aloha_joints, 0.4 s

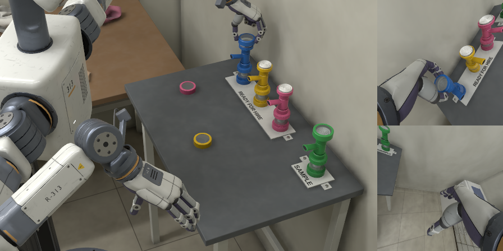R joints 113 88 -82 135 85 -86 47, 400 -330 319, 0 0 -100, 100 0 0, 96, tips 15 -12 123, 21 106 124, 4 106 125, -13 107 122, -28 104 102. L joints 116 90 -117 95 84 -53 9, 515 546 180, 0 1 -100, -100 -3 0, 48, tips 15 -14 124, 24 -77 125, 6 -77 125, -10 -42 56, -22 -41 51. Torso joints 740. Base. Camera 561 -1046 1186, -11 74 -66, 99 14 -1
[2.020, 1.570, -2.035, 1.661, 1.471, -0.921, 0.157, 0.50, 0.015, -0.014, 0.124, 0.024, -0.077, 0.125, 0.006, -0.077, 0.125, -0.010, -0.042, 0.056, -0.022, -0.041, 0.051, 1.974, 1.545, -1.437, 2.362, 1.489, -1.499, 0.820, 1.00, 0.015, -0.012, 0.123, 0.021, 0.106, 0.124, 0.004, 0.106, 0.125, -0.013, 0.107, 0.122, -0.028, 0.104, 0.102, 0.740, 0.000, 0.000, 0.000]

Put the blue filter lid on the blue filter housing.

[2.003, 1.571, -2.043, 1.660, 1.467, -0.895, 0.158, 0.35, 0.016, -0.029, 0.123, 0.024, -0.069, 0.124, 0.006, -0.070, 0.124, -0.010, -0.042, 0.056, -0.021, -0.041, 0.051, 1.975, 1.545, -1.437, 2.362, 1.489, -1.499, 0.820, 1.00, 0.015, -0.012, 0.123, 0.021, 0.106, 0.124, 0.004, 0.106, 0.125, -0.013, 0.107, 0.122, -0.028, 0.104, 0.102, 0.740, 0.000, 0.000, 0.000]
